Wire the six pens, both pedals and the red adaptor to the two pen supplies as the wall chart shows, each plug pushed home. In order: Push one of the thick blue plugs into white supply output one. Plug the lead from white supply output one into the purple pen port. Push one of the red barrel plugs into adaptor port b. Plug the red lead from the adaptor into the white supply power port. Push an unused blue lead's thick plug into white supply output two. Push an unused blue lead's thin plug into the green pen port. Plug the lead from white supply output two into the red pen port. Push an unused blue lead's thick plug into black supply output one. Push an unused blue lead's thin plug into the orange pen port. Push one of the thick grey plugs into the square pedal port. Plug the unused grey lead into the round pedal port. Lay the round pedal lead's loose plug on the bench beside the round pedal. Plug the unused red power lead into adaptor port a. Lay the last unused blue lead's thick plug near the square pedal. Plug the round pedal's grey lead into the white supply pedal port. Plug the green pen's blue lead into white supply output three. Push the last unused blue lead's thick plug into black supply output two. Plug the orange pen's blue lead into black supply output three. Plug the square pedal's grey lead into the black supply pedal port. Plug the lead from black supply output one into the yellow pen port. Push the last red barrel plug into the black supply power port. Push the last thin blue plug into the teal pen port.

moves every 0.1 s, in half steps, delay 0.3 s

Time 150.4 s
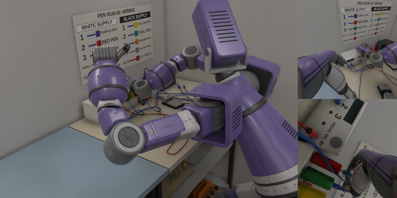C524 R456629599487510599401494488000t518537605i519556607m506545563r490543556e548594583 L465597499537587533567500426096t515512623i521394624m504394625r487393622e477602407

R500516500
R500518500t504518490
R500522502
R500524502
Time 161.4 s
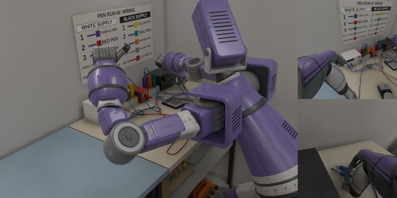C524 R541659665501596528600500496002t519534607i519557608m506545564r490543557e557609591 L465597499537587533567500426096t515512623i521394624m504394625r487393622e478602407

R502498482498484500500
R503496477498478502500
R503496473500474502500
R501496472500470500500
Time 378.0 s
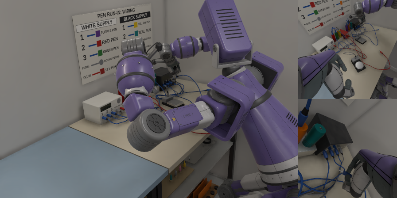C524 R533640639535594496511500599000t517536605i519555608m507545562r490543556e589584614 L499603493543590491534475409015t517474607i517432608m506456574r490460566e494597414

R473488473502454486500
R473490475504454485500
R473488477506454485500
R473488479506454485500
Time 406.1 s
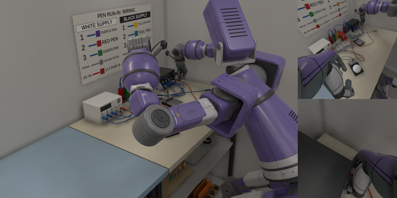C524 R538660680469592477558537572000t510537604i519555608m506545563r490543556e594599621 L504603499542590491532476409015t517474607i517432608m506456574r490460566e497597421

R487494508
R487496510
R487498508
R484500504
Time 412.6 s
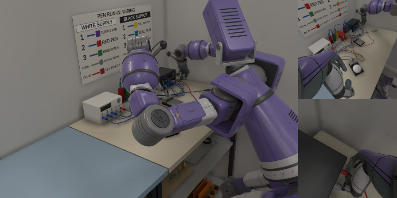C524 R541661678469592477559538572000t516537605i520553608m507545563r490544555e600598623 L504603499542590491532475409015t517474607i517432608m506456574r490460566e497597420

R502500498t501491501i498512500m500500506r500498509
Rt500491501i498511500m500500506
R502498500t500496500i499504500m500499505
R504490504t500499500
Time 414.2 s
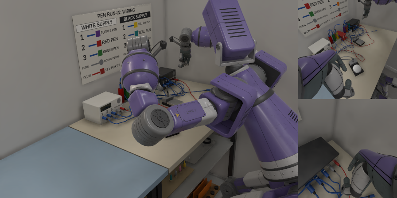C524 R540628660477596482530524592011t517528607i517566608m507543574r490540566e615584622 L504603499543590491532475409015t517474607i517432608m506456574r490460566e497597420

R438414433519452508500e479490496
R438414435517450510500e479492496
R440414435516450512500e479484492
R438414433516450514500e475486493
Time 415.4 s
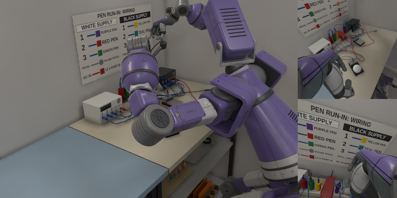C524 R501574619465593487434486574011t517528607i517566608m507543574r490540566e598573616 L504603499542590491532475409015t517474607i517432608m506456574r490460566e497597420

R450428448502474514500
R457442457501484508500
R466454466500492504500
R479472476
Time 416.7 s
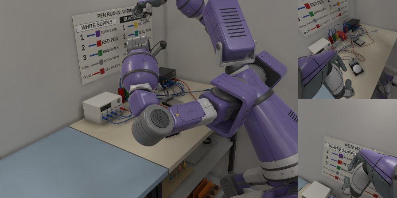C524 R485550601459589479419475553011t517528607i517566608m507543574r490540566e582563603 L504603499542590491532475408015t517474607i517432608m506456574r490460566e497597421

B489500442
B487501433
B486501426
B485501425
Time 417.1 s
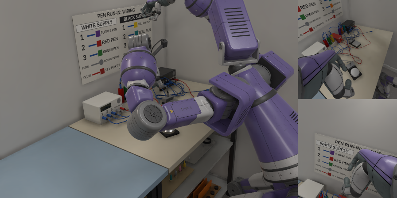C524 R502550613456589484426475563011t517528607i517566608m507543574r490540566e598563603 L508603510541590485520475405015t517474607i517432608m506456574r490460566e491597432

B486501426
B487501430
B488500438
B490500450
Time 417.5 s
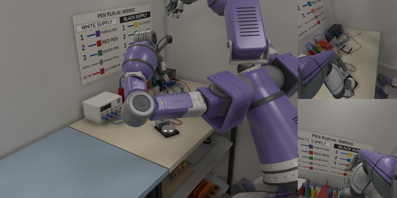C524 R534550628454588494442475577011t517528607i517566608m507543574r490540566e626563598 L518603526537590477500475403015t517474607i517432608m506456574r490460566e485597454

B493500463
B496500478
hold
hold
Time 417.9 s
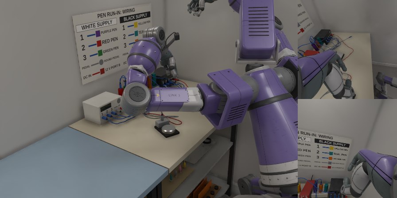C524 R558550634453588501454475585011t517528607i517566608m507543574r490540566e645563590 L527603536533590472485475404015t517474607i517432608m506456574r490460566e483597470

hold
hold
hold
L513524543500496502500t500498500i500502500
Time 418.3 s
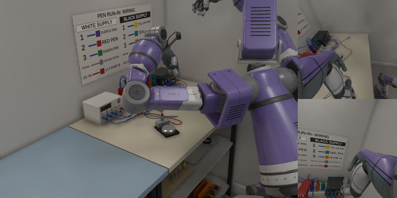C524 R560550635454589502455475586011t517528607i517566608m507543574r490540566e646563590 L527603537533590471483475404015t517474607i517432608m506456574r490460566e483597471

L526546588502494504500t500497499i500502499
L539556608505494505500t501491497i502508497m500500498r500500498
L547552609507492505500t500499499i500502499m499500500r499500500
L551550609509492507500t501494498i501507498m500500498r500500499
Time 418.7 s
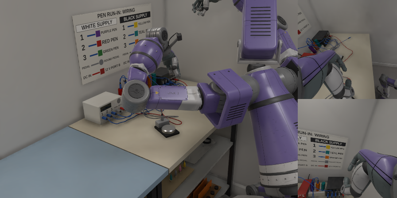C524 R560550634454589502455475586011t517528607i517566608m507543574r490540566e646563590 L530607545532591472486476404013t517473606i517433608m506456574r490460566e482596478

L551550611511492509500t500503502i499498502m500500501r500500501e511494597
L549550611511492511500t500499500i500502500e517492597
L549550609511492511500t499504502i499496502m500500502
L551550609513492511500t500502501
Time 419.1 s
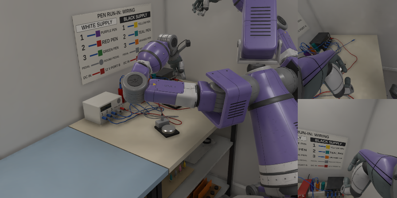C524 R560550635454589502455475586011t517528607i517566608m507543574r490540566e646563590 L540618568529593478492479403005t518468605i518439606m506456572r490460565e483595498

L551550609513490511500
L551550611511490511500
L549552611511490511500e553506592
L549550611511492511500
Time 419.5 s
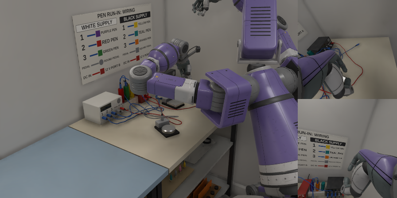C524 R560550635454589502455475586011t517528607i517566608m507543574r490540566e646563590 L549629591522596486499486401010t518471607i517435608m506456574r490460566e489596519

L551550611512492513500
L551552613511492511500
L551552611511492511500
L549552607509492509500
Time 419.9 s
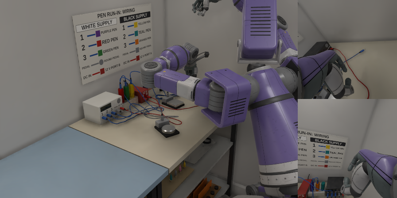C524 R560550635454589502455475586011t517528607i517566608m507543574r490540566e646563590 L559639614515599493505492400010t518471607i517435608m506456574r490460566e502598538

L548548603509494509500e594518564
L540542586507496507500
L532534567507496505500
L523532546
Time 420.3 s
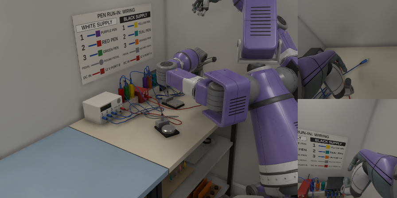C524 R560550635454589502455475586011t517528607i517566608m507543574r490540566e646563590 L569650637509600498510497401010t518471607i517435608m506456574r490460566e520603554

L517528528
L510518515
hold
hold
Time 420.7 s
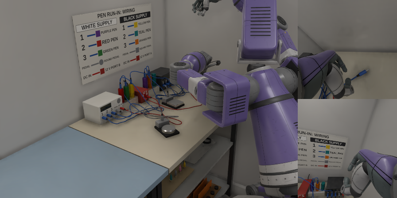C524 R560550635454589502455475586011t517528607i517566608m507543574r490540566e646563590 L575657647507600500512499401010t518471607i517435608m506456574r490460566e532606559

hold
L519514504
L535528508
L539536508
L525532505
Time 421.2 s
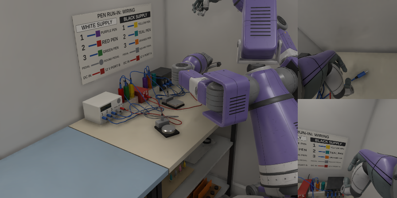C524 R560550635454589502455475586011t517528607i517566608m507543574r490540566e646563590 L575657648507600501512500401010t518471607i517435608m506456574r490460566e534607560

L514528500
L508522501
L504518502
L502514500
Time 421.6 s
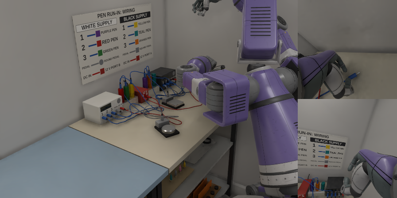C524 R560550635454589502455475586011t517528607i517566608m507543574r490540566e646563590 L582664649507600501512500401010t518471607i517435608m506456574r490460566e539611561

hold
hold
L500506500
hold
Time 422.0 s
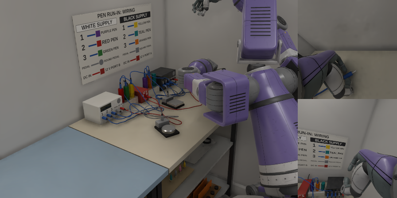C524 R560550635454589502455475586011t517528607i517566608m507543574r490540566e646563590 L583667649507600501512501401010t518471606i517435608m506456574r490460566e540613561

Lt500497500i500503500
Lt500495500i501505500
L500504500
Li501504501
L500502500i500504501
Li500504501
Lt500498500i500505500
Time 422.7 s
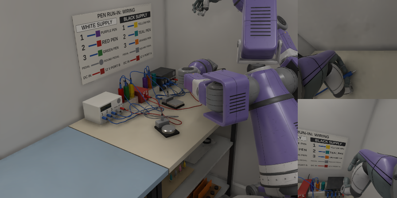C524 R560550635454589502455475586011t517528607i517566608m507543574r490540566e646563590 L583667649507600501512500401004t518467606i518439607m506456574r490460566e540613561

Lt500501500i500501500
Lt501493496i501507496m500500498r500500499
Lt502485491i503514491m500500497r500500497
Lt503480487i504518487m500500497
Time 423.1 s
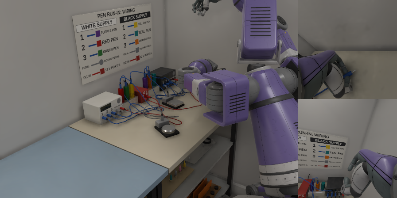C524 R560550635454589502455475586011t517528607i517566608m507543574r490540566e646563590 L583667650507600501512501401001t518466606i518443608m506457574r490460566e540613561

Lt503482489i504517489m500500497r500500497
Lt502481489i504518488m500500497r500500497
Lm500500497
Lm500500497r500500497
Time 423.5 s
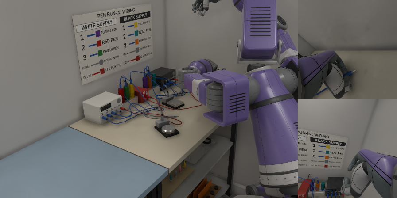C524 R560550635454589502455475586011t517528607i517566608m507543574r490540566e646563590 L582667649507600501512500401000t518463604i519444606m506456571r490460563e540613561

L500500500m500500497r500499497
L500490500
L500478500i504519487m500500497r500499498
L500462500
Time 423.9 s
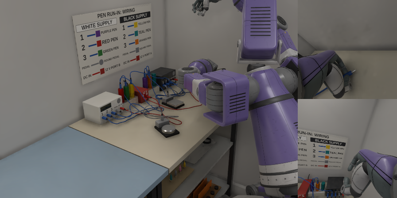C524 R560550635454589502455475586011t517528607i517566608m507543574r490540566e646563590 L583667649507600501512500401000t518463605i519444607m506456567r490460559e540613561

L498452500498500504500
L481438508498502516500m500499498r500499499
L460430517497506529500
L440426521496508539500
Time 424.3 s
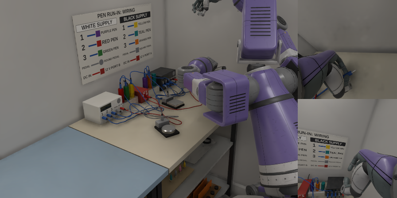C524 R560550635454589502455475586011t517528607i517566608m507543574r490540566e646563590 L582662649507600501512500401000t518463605i519444607m507456564r490459557e540609562

L430434522497508543500
L428442523497508547500
L430450518497508547500
L431454512500508548500
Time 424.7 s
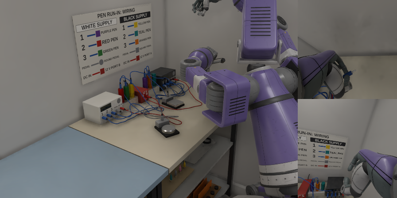C524 R560550635454589502455475586011t517528607i517566608m507543574r490540566e646563590 L572647653485599499508500400000t518463605i519444607m507455562r490458556e545600563

L428458508500508550500
L430462504502508548500e488496497
L430466500502508548500e473502495
L429470498502508548500e465508494
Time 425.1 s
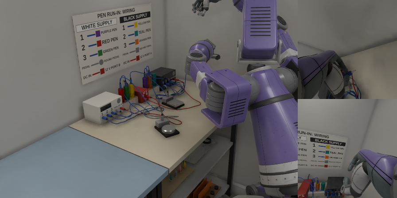C524 R560550635454589502455475586011t517528607i517566608m507543574r490540566e646563590 L556637656453589499502500400000t518463605i519444607m507455562r490458556e549595563

L427470496502508548500e459512493
L425470493504508548500e446510486
L420472489504508548500
L418476489504508548500
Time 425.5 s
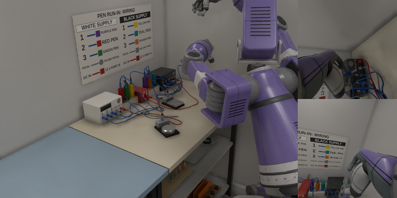C524 R560550635454589502455475586011t517528607i517566608m507543574r490540566e646563590 L540629656426567504496501400000t518463605i519444607m507455562r490458556e542596562

L410476490506508548500
L402478491505508546500
L398486492505508544500e440496471
L409502497504506536500t503480488i504520486r500499499
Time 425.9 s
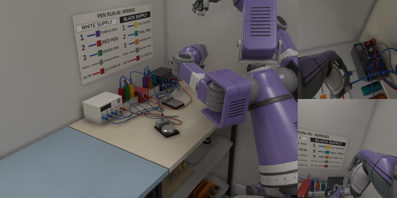C524 R560550635453589502455475586011t517528607i517566608m507543574r490540566e646563590 L523622654408538510489501401000t518463605i519444607m507455562r490458556e530596558

L426518503505506526500
L450530506
L472532505500500504500
L488522503
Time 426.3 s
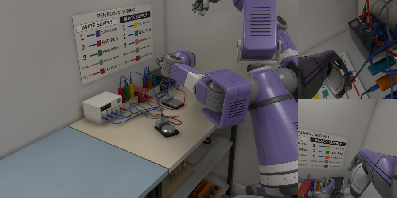C524 R560550635453589502455475586011t517528607i517566608m507543574r490540566e646563590 L503619653402511516484501401000t518463605i519445608m507455562r490457556e520598553

hold
hold
hold
L502502500502500500500
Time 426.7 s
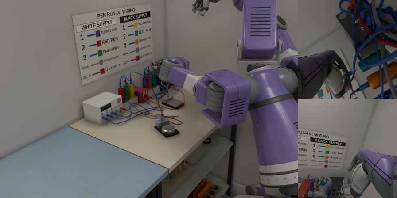C524 R560550635454589502455475586011t517528607i517566608m507543574r490540566e646563590 L498624654402507516484501401000t518463605i519445608m507455562r490457555e520601553

L502504500504500502500
L502508498504502504500
L500508498
L498510500502500502500
L500510500
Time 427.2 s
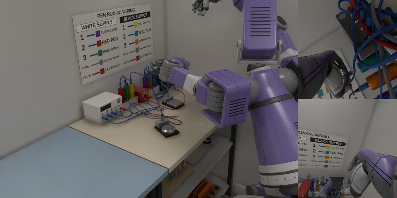C524 R560550635454589502455475586011t517528607i517566608m507543574r490540566e646563590 L498625654402506517483502401000t518463605i519445608m507455562r490457555e519602553

L502512500
L500510500
hold
L500504500
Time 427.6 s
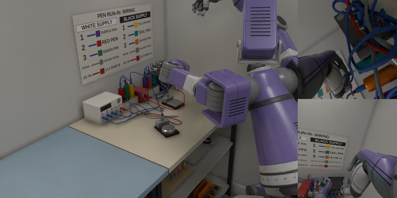C524 R560550635454589502455475586011t517528607i517566608m507543574r490540566e646563590 L498627654402505517483503402000t518463605i519445608m507455562r490457555e519603553

L500502500
hold
hold
L500502500
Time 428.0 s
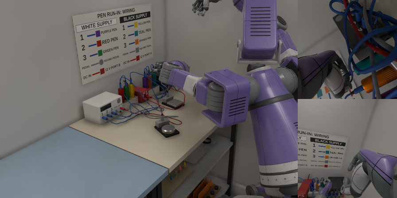C524 R560550635454589502455475586011t517528607i517566608m507543574r490540566e646563590 L498628654402505517483504402000t517463605i519445608m507455562r490457555e520604553

L500504500
L500506500
L500510500
L500514500
L500518500
L500518500
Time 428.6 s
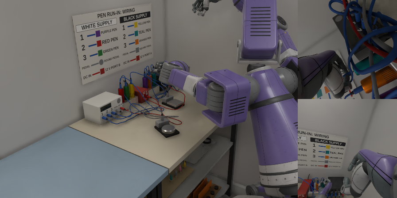C524 R560550635454589502455475586011t517528607i517566608m507543574r490540566e646563590 L498628654402505517483504402000t517463605i519444608m507455562r490457555e520604553

L500520500
L498522500
L498524500
L498522500e504502502
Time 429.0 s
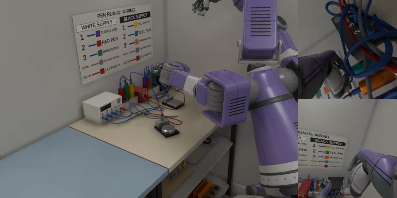C524 R561550635453589502455475586011t517528607i517566608m507543574r490540566e646563590 L499630654402504517483504402000t516462605i519444608m507455562r490457555e520606554

hold
hold
hold
hold
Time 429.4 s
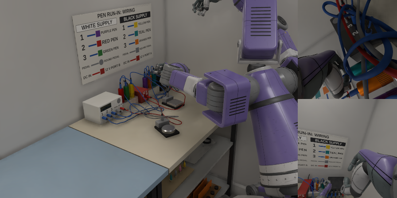C524 R561550634453588502455475586011t517528607i517566608m507543574r490540566e646563590 L498631654402504517483504402000t515462605i519444608m507455562r490457555e521605554

L500508500t505482489i504519487m500500501r500501501
L500498500t504492497i502508494m500501505r500502505
L500498500t503504501i500495498m500502508r500504507
L500498500t501508501i498491499m500500507r500503507
L502500500t501509501i498490500m500500506r500501506
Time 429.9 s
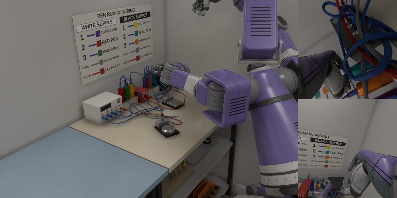C524 R561550635453589502455475586011t517528607i517566608m507543574r490540566e646563590 L499631654402505517483504402000t516463605i519444608m506455563r490457556e520605554

L504500500t501508501m500500505
L512504497t501506501i500498501m500500502
L520506496i500501500m500500501
L532490494
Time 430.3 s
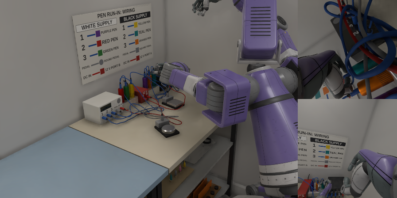C524 R560550635454589502455475586011t517528607i517566608m507543574r490540566e646563590 L499631654402505517483503402010t517470606i518435607m507457572r490461565e521605554

L539464491t500500499
L550438480
L558426465t500497499e493450493
L562424448t500497500e491442489
